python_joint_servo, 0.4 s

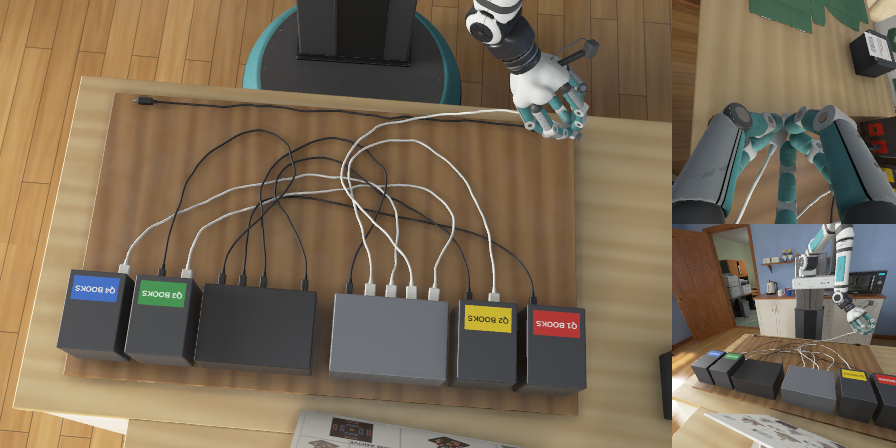R joints -38 51 125 -23 -45 110, 448 388 146, 39 64 -66, 71 -66 -23, 17, tips 0 -16 144, 14 -4 143, 8 11 143, -7 18 145, -17 -10 145. Torso joints 852. Base. Camera 1075 31 1412, -31 -2 -95, -7 100 0
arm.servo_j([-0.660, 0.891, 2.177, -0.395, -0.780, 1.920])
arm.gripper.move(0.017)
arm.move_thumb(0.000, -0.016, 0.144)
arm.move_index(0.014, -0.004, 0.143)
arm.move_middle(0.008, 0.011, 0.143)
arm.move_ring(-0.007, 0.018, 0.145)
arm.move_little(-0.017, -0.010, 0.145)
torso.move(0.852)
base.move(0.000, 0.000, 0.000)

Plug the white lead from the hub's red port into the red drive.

arm.servo_j([-0.795, 0.750, 2.247, 0.087, -0.722, 1.860])
arm.gripper.move(0.000)
arm.move_thumb(0.000, -0.014, 0.143)
arm.move_index(0.011, -0.003, 0.142)
arm.move_middle(0.006, 0.009, 0.142)
arm.move_ring(-0.007, 0.009, 0.141)
arm.move_little(-0.011, -0.003, 0.142)
